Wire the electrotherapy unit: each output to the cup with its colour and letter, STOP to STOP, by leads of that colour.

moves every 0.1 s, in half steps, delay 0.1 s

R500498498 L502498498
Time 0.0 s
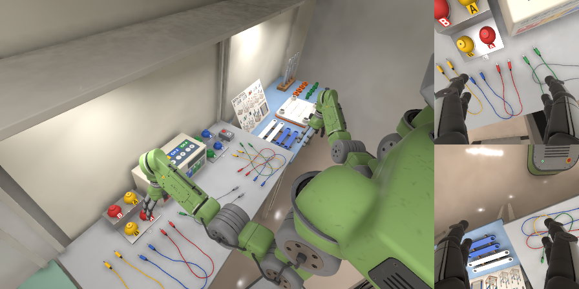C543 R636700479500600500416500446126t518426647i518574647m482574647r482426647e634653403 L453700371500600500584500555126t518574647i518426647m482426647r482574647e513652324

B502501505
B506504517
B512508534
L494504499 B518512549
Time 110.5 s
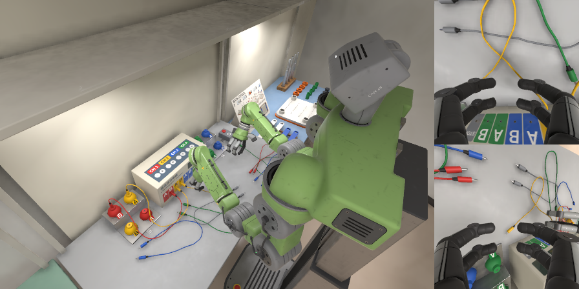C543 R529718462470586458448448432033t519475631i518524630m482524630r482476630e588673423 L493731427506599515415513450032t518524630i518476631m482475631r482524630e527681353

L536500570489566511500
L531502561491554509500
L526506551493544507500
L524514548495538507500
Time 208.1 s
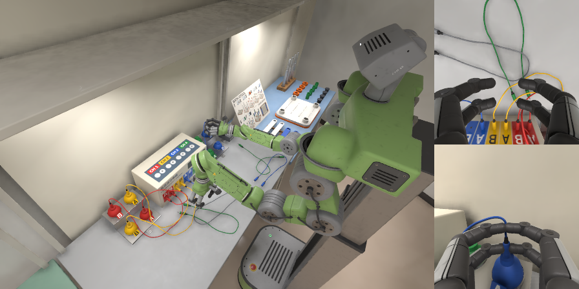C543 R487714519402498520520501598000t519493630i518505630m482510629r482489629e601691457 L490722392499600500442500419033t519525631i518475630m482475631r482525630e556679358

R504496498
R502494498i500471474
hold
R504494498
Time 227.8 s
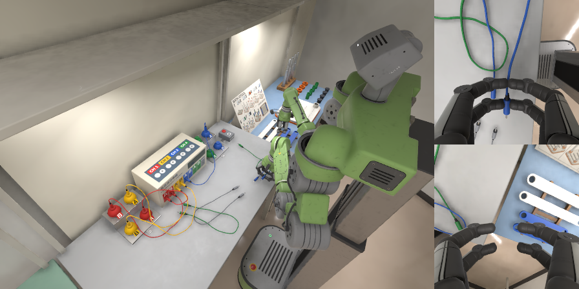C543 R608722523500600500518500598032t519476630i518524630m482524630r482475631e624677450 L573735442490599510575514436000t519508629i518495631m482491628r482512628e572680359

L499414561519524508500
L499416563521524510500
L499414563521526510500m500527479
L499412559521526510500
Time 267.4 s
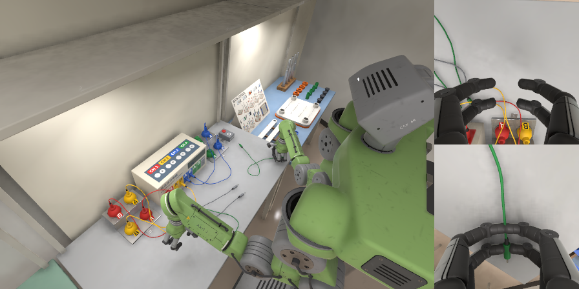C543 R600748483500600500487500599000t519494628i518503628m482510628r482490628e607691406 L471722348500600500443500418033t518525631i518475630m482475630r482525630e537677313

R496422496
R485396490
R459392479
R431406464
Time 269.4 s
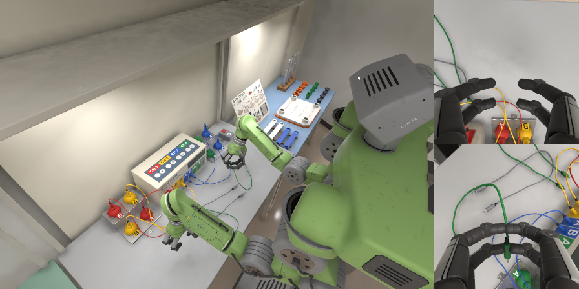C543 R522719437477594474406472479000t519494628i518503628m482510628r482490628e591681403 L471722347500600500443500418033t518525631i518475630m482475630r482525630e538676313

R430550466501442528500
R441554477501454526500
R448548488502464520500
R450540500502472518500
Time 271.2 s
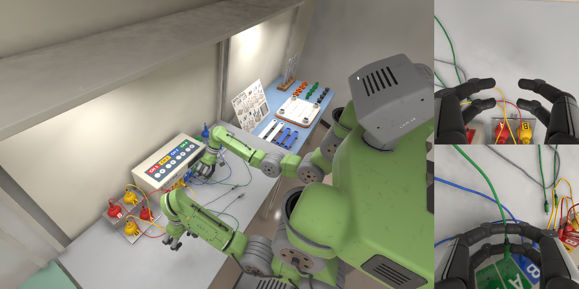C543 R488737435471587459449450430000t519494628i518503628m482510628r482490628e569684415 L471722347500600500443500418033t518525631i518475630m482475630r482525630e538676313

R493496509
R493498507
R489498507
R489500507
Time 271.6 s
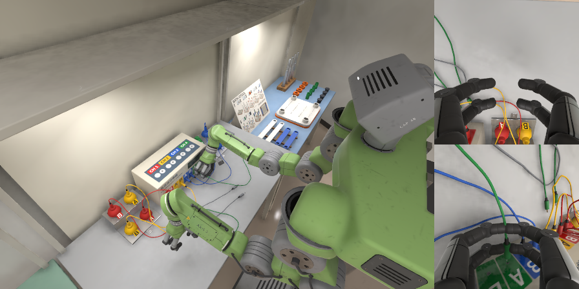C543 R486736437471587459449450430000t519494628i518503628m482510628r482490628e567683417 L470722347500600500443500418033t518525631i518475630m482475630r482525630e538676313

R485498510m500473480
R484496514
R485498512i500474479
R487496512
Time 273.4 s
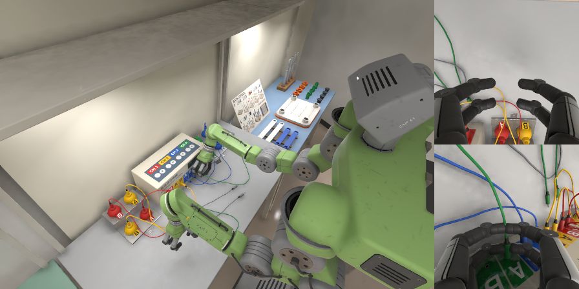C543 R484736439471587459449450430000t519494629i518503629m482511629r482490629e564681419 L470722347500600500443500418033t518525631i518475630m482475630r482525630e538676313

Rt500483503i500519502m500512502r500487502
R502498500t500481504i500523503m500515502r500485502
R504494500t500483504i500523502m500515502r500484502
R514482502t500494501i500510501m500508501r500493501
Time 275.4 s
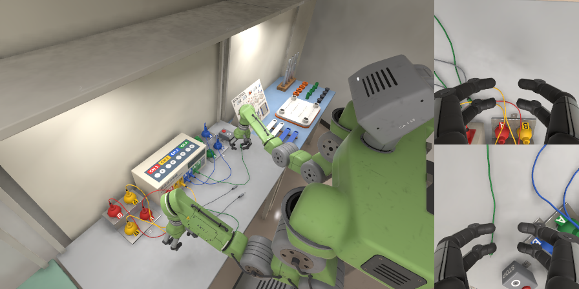C543 R540731490494600495401493487033t518476630i518525631m482525631r482475631e584680428 L471722348500600500443500418033t518525631i518475630m482475630r482525630e537677313

R526526549507516491500
R516530530
R508530515504504498500
R504522504
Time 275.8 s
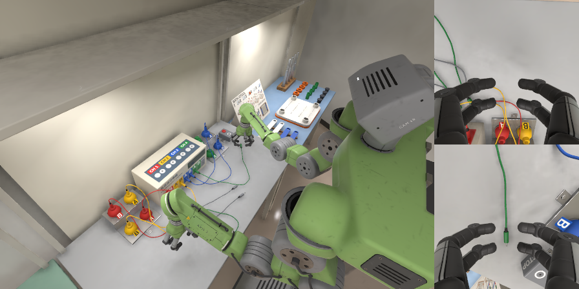C543 R546736501499600499400499498033t518476630i518525631m482525631r482475631e583679434 L471722348500600500443500418033t518525631i518475630m482475630r482525630e538677313

R502512500
hold
hold
hold
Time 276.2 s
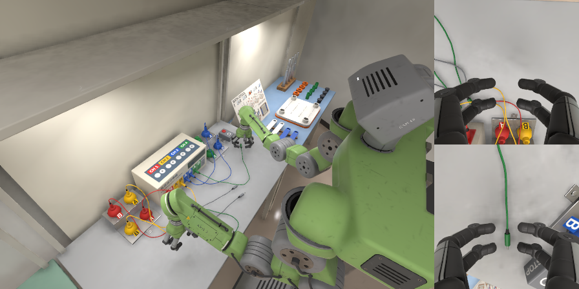C543 R546740502500600500400500499033t518476630i518525631m482525631r482475631e583680434 L471722347500600500443500418033t518525631i518475630m482475630r482525630e538677313

R500520498t500502500i500497500m500497500r500503500
R500538498t500504500i500495500m500495500r500505500
R500540496i500495500m500495500r500505500
R500528498t500503500i500495500m500495500r500505500
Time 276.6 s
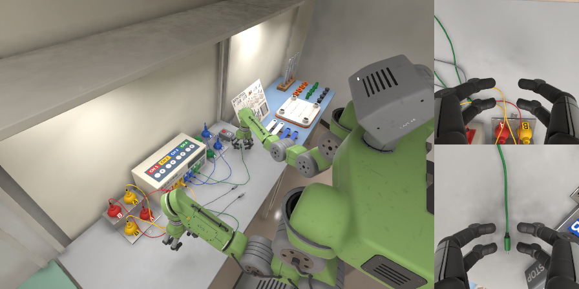C543 R546745502500600500400500499028t518478631i518522631m482522631r482478631e583682434 L471722347500600500443500418033t518525631i518475630m482475630r482525630e537677313

R502514498t500502500i500495500m500495500r500505500
Rt500502500i500495500m500495500r500505500
Rt500503500i500495500m500495500r500505500
Rt500503500i500495500m500495500r500505500
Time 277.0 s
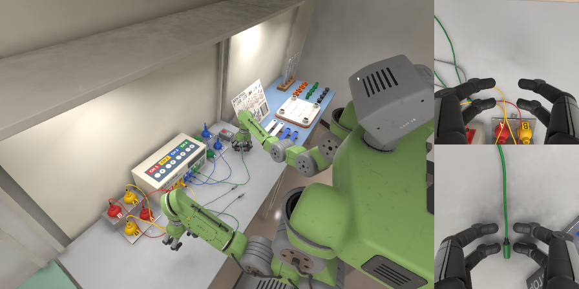C543 R546748502500600500400500499019t518481630i518516630m482516630r482484630e583682434 L471722347500600500443500418033t518525631i518475630m482475630r482525630e537677313

Rt500504500i500496500m500496500r500505500
Rt500504501i500496501m500496501r500504501
Rt500504501i500496501m500500501r500499501
Rt500504500i500496500
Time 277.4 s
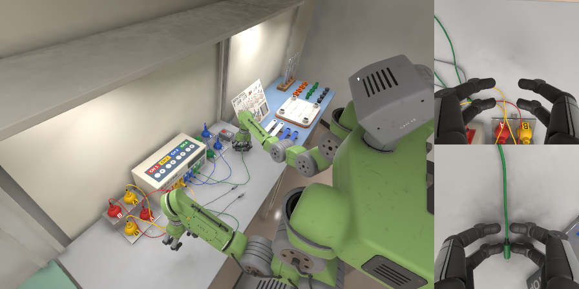C543 R546748502500600500400500499010t518486630i518511630m482513631r482488631e583682434 L471722347500600500443500418033t518525631i518475630m482475630r482525630e537677313

Rt500504500i500495500m500501500r500499500
Rt500504500i500495500
Rt500504500
Rt500504500i500495500
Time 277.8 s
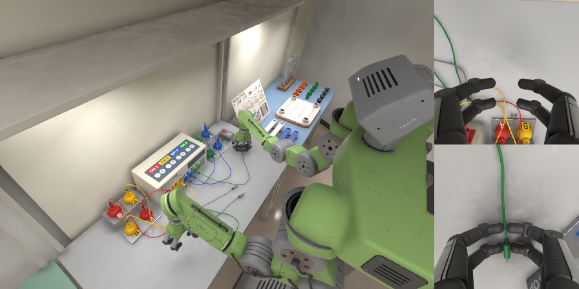C543 R546748502500600500400500499001t518490630i518507630m482513630r482487630e583682434 L471722347500600500443500418033t518525631i518475630m482475630r482525630e537677313

Rt500504500i500495500
Rt500499500i500499500m500499500r500501500
Rt500507495i500488492m500487493r500513493
Rt500515489i500478482m500477484r500523484
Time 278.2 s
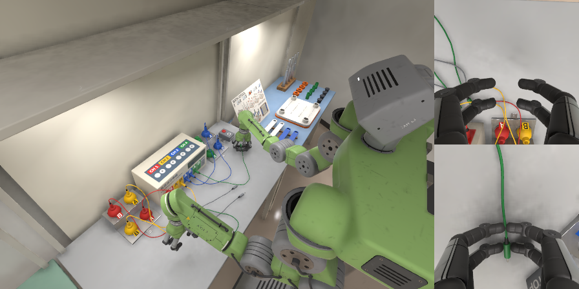C543 R546747502500600500400500499000t518491631i518507631m482513631r482487631e583682434 L471722347500600500443500418033t518525631i518475630m482475630r482525630e537677313

Rt500520485i500472475m500471477r500529477
Ri500474478m500473479r500527479
Rr500527480
R500494498
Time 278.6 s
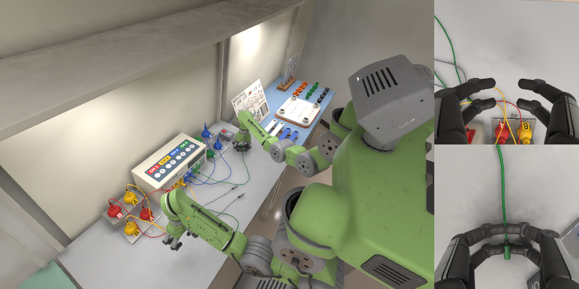C543 R546748502500600500400500499000t518494628i518503628m482510628r482490628e583682434 L471722347500600500443500418033t518525631i518475630m482475630r482525630e537677313

R500476498500502502500
R498456496501504506500
R489448493498514518500
R481450490496524531500
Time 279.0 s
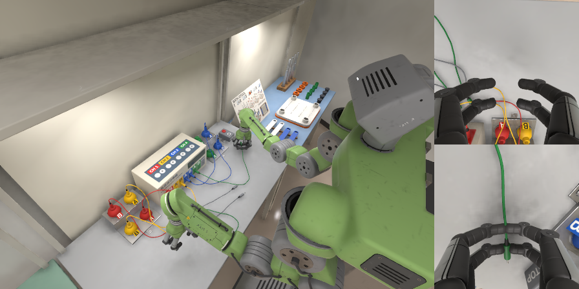C543 R545741502494600500400494504000t518494628i518504628m482510628r482490628e584682433 L471722348500600500443500418033t518525631i518475630m482475630r482525630e538677313

R472454487495530541500
R466456484495534547500
R456456481492542555500
R447458480487548564500
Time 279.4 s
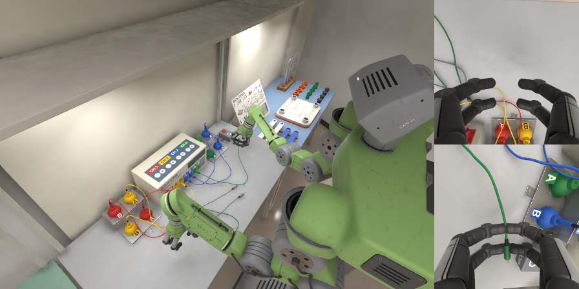C543 R536731499461592502412462530000t518494628i518504628m482510628r482490628e591684427 L471722348500600500443500418033t518525631i518475630m482475630r482525630e537677313

R445462478486550568500
R445464478484550568500
R447466478480548567500
R447470478476546569500
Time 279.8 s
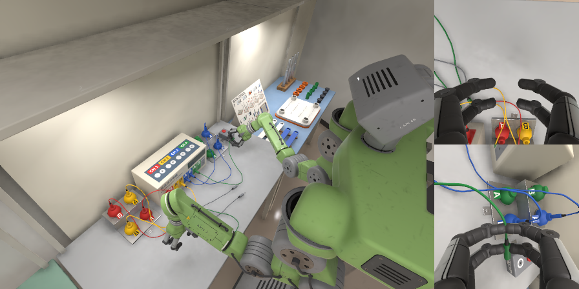C543 R523722495424564514456435562000t518494628i518504628m482510628r482490628e598692415 L471722347500600500443500418033t518525631i518475630m482475630r482525630e537677313

R447472478472544570500
R447470480468540568500
R447470480461538567500
R445472478457534565500
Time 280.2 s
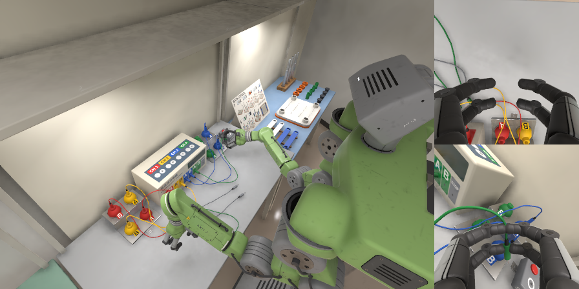C543 R511715491408527529510445583000t518494628i518504628m482510628r482490628e601698403 L471722347500600500443500418033t518525631i518475630m482475630r482525630e537677313

R439476479451530562500
R438484483448526556500
R449508496453522546500
R464532506460518533500
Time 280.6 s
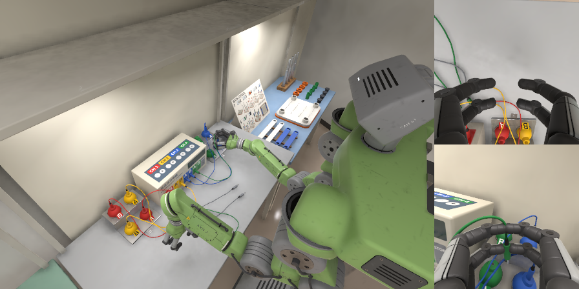C543 R499710488409504541540484590000t518494628i518504628m482510628r482490628e600700399 L471722347500600500443500418033t518525631i518475630m482475630r482525630e537677313

R483540506478510517500
R494534501493504505500
R500524500
R502512498
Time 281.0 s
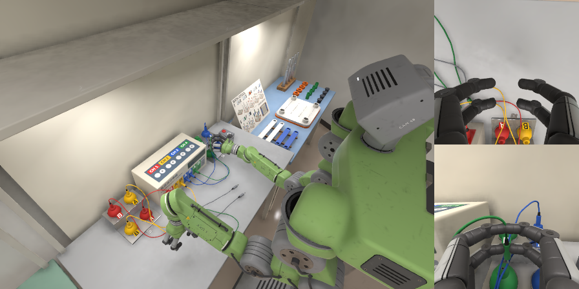C543 R496718490412501547547502588000t518494628i518504628m482510628r482490628e598703401 L471722348500600500442500418033t518525631i518475630m482475630r482525630e537677313

R502506498
hold
hold
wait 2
R502502498500498502500
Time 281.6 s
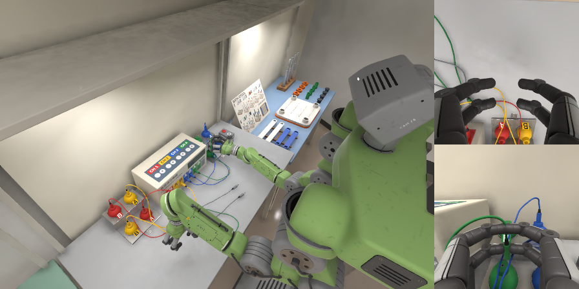C543 R496720490412501547547501588000t518494628i518504628m482510628r482490628e598703401 L471722347500600500443500418033t518525631i518475630m482475630r482525630e537677313

R502506498
R502508498
R498506496
R495502495
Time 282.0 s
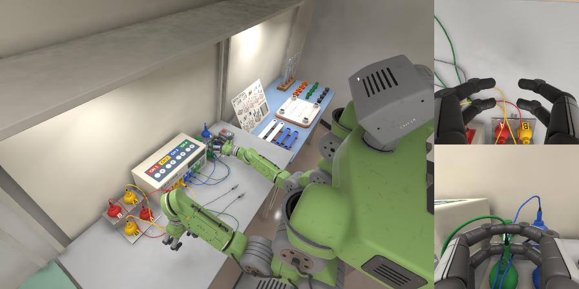C543 R496721490411500546546502589000t518494628i518504628m482510628r482490628e597704401 L471722347500600500443500418033t518525631i518475630m482475630r482525630e537677313

R493500491
R493498491m500473480
R495500493
R498500496
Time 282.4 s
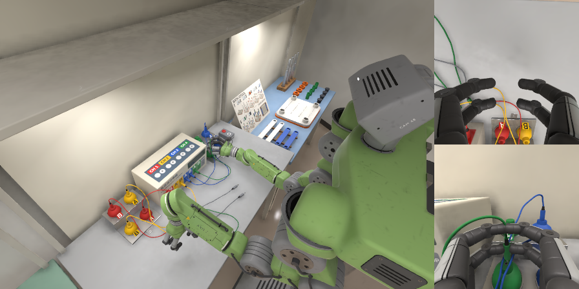C543 R494721488411500546546502589000t518494628i518504628m482510628r482490628e597704401 L471722347500600500443500418033t518525631i518475630m482475630r482525630e537677313

R500500498
R500502500
R502504500
hold
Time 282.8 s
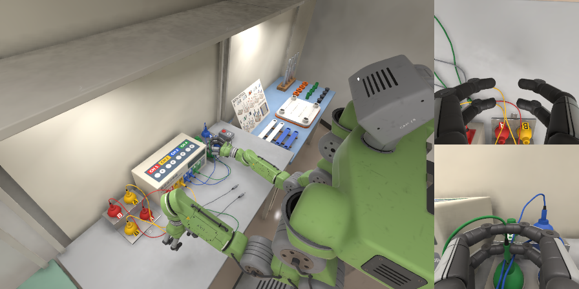C543 R494722488411500546546502589000t518494628i518504628m482510628r482490628e597704401 L471722347500600500443500418033t518525631i518475630m482475630r482525630e537677313

R502502498
hold
hold
hold
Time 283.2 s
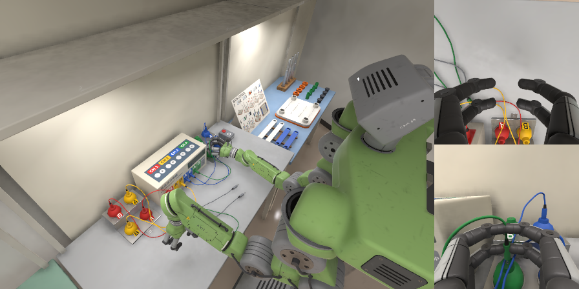C543 R494723488411500546546502589000t518494628i518504628m482510628r482490628e597704401 L471722347500600500443500418033t518525631i518475630m482475630r482525630e537677313

R502490500
R502482498
R507482495
R513482490
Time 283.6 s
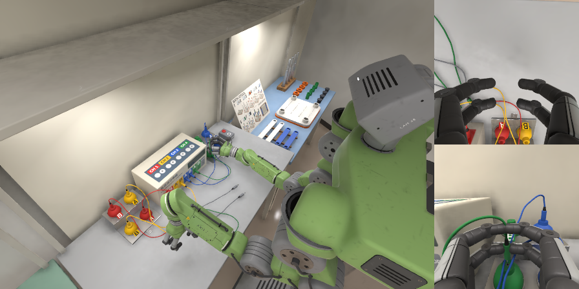C543 R494721488411500546546502589000t518494628i518504628m482510628r482490628e597704401 L471722347500600500443500418033t518525631i518475630m482475630r482525630e537677313

R516488482
R511492477
R501502474
R495508476
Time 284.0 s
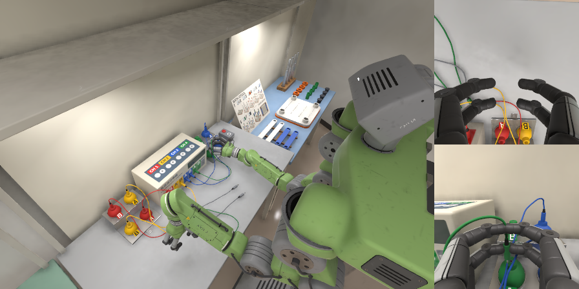C543 R496719484411500546546502589000t518494628i518504628m482510628r482490628e600704397 L471722347500600500443500418033t518525631i518475630m482475630r482525630e537677313

R494516485
R495522493
R500522500
R507516505
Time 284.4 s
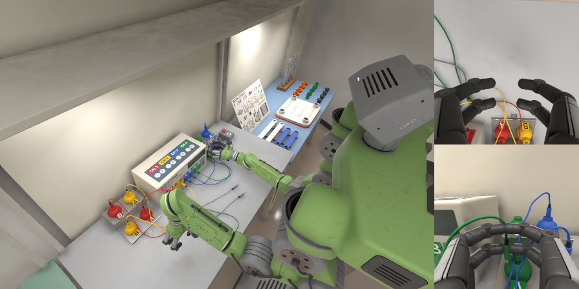C543 R495724482411500546546502589000t518494628i518504628m482510628r482490628e600705396 L470722347500600500443500418033t518525631i518475630m482475630r482525630e537677313

R514506515
R521502524
R526500529
R530500533
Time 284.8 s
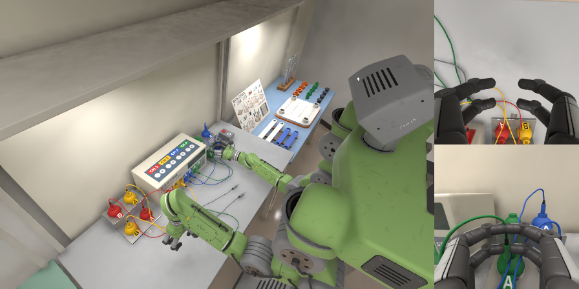C543 R498725486411500546546502589000t518494628i518504628m482510628r482490628e600705398 L471722347500600500443500418033t518525631i518475630m482475630r482525630e537677313

R532500535
R534502532
R533502528
R529500523
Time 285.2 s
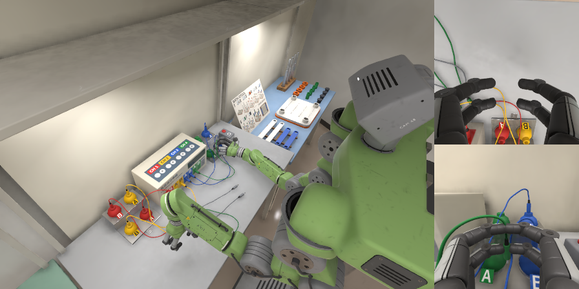C543 R505725493411500546546502589000t518494628i518504628m482510628r482490628e600705401 L471722347500600500443500418033t518525631i518475630m482475630r482525630e537677313

R518492514
R509482505
R500468496
R493458489
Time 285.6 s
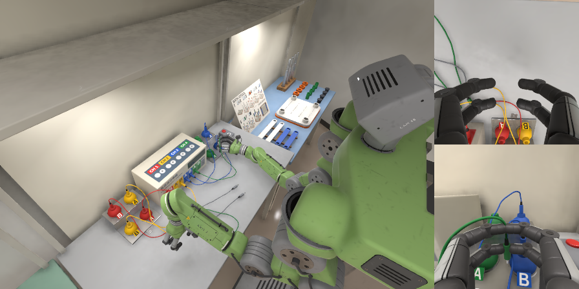C543 R508723496411500546546502589000t518494628i518504628m482510628r482490628e600705402 L471722347500600500443500418033t518525631i518475630m482475630r482525630e537677313

R483456476
R470460467
R457474463
R450488468
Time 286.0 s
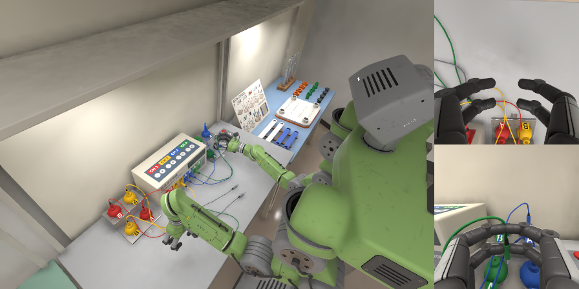C543 R503715490411500546546502589000t518494628i518504628m482510628r482490628e601704398 L471722347500600500443500418033t518525631i518475630m482475630r482525630e537677313

R456504481
R465514494
R482518502
R496520504
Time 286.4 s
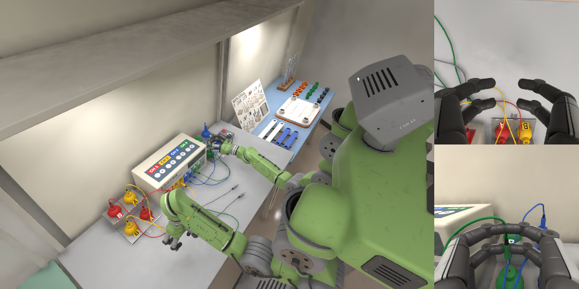C543 R494717487411500546546502589000t518494628i518504628m482510628r482490628e598704400 L470722347500600500443500418033t518525631i518475630m482475630r482525630e537677313

R502516504
R502508502
hold
R502500500
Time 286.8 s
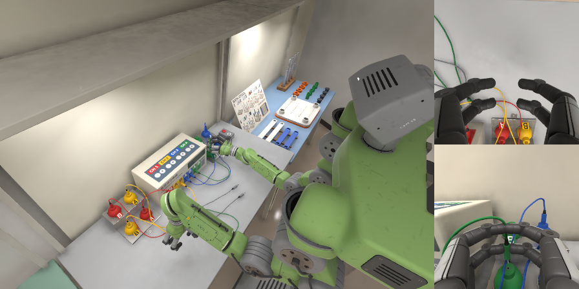C543 R494719488411500546546502589000t518494628i518504628m482510628r482490628e597704401 L471722347500600500443500418033t518525631i518475630m482475630r482525630e537677313

hold
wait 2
R513498507
R522498514
R515498510
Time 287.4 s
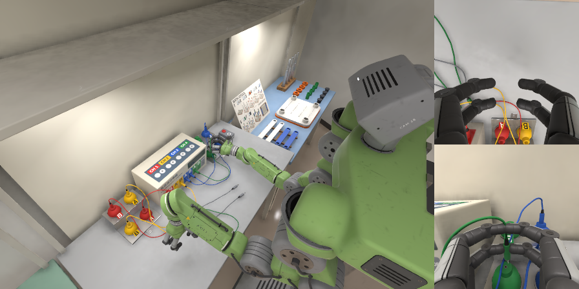C543 R496719490411500546546502589000t518494628i518504628m482510628r482490628e598704401 L471722347500600500443500418033t518525631i518475630m482475630r482525630e537677313

R506498503
hold
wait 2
R500506496
R498514496
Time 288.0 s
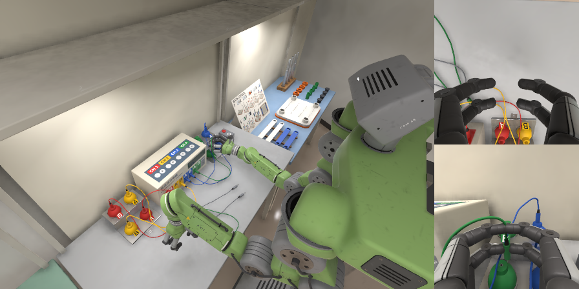C543 R496720490411500546546502589000t518494628i518504628m482510628r482490628e598704401 L471722347500600500443500418033t518525631i518475630m482475630r482525630e537677313

R495512495
R495506493
R493500493
R493498493
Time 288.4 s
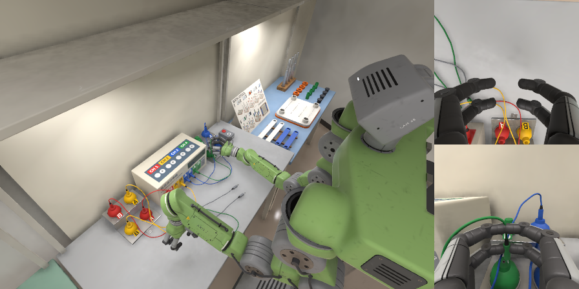C543 R495722489411500546546502589000t518494628i518504628m482510628r482490628e597705401 L471722347500600500443500418033t518525631i518475630m482475630r482525630e537677313

R493498493
hold
R500498496
R500500498
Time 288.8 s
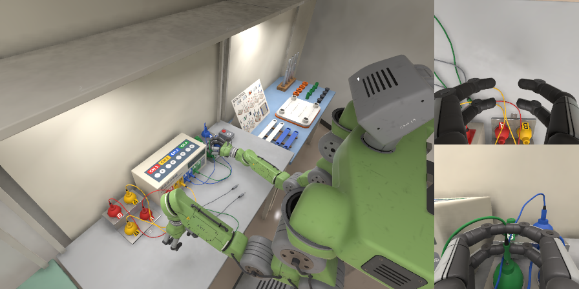C543 R494722488411500546546502589000t518494628i518504628m482510628r482490628e597705401 L471722347500600500443500418033t518525631i518475630m482475630r482525630e537677313

R502502498
R502504500
R502504500
hold
